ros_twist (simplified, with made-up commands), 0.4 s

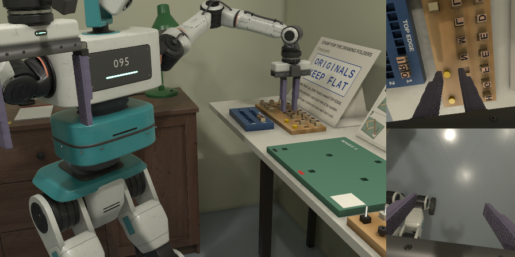R 417 -345 287, 0 0 -100, 0 -100 0, 128. L 262 627 67, 0 0 -100, 56 83 0, 30. Base. Camera 1031 -629 500, -67 67 -33, 71 70 -3

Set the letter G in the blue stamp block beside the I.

right_twist: {linear: {x: 0.000, y: 0.000, z: 0.000}, angular: {x: 0.00, y: 0.00, z: 0.00}}
right_gripper: {position: 0.128}
left_twist: {linear: {x: 0.142, y: 0.082, z: -0.010}, angular: {x: 0.00, y: -0.01, z: 0.02}}
left_gripper: {position: 0.030}
cmd_vel: {linear: {x: 0.000, y: 0.000}, angular: {z: 0.000}}
